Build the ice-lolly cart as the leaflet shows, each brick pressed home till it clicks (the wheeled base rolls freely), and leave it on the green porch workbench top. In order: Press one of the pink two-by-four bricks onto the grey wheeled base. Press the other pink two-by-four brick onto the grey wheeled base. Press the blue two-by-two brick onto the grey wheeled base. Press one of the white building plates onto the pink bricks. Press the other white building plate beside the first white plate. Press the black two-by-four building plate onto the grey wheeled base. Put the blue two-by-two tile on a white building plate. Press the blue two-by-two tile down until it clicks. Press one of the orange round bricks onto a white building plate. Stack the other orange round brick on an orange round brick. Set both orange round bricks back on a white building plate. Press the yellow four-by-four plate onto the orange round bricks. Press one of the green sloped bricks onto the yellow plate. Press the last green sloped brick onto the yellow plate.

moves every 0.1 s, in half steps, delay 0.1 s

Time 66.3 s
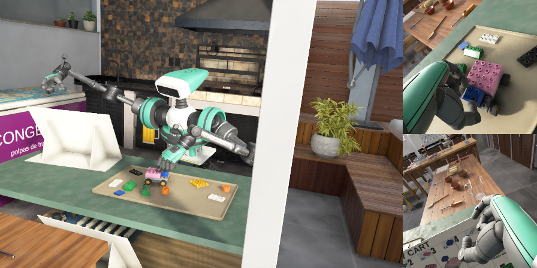C515 R322556632557557441428500430022t516521606i517573607m506544574r490540566l478539559e362570732 L469628565485598515571500571015t517475607i517433608m506455563r490458556l478458551e569611601

L499512502
L499518502
L502518501
L502516501
L502518501
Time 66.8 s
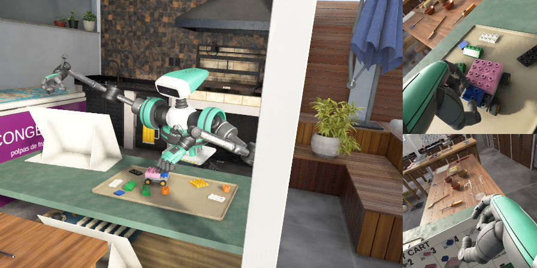C515 R322556632557557441428500430022t516521606i517573607m506544574r490540566l478539559e362569732 L469629565485598514571501571015t517474606i517433607m506455563r490458556l478458551e570611601

L500520500
L500522500
hold
L502522501
L502524501
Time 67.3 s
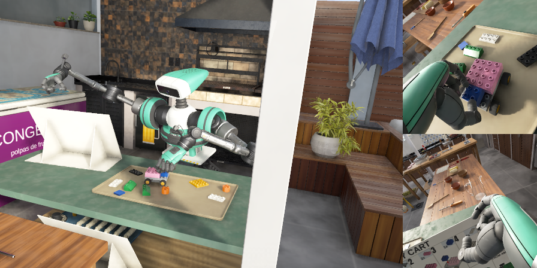C515 R322556632557557441428500430022t516521606i517573607m506544574r490540566l478539559e362570732 L469629565484598514571501571015t518474605i517432607m506455563r490458556l478458551e570611601

hold
hold
hold
L501500498
L500498500t500497500i501506499
